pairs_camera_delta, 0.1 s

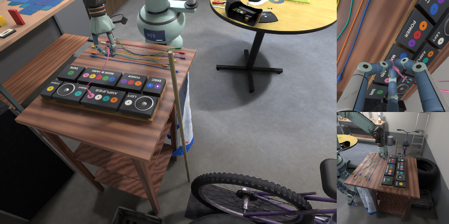R -243 -248 841, 13 78 61, -27 62 -74, 5, tips 0 -9 143, 10 5 145, -10 5 145. Base. Camera 1478, -5 -63 -77

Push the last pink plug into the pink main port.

position x=-49 y=+11 z=-5 rotation rx=-6.4 ry=-5.3 rz=-3.4 grip=-1 thumb thumb_x=+0 thumb_y=+4 thumb_z=-2 index index_x=-23 index_y=-5 index_z=-14 middle middle_x=+23 middle_y=-5 middle_z=-14 | base forward=+0 left=+0 turn_left=+0.0
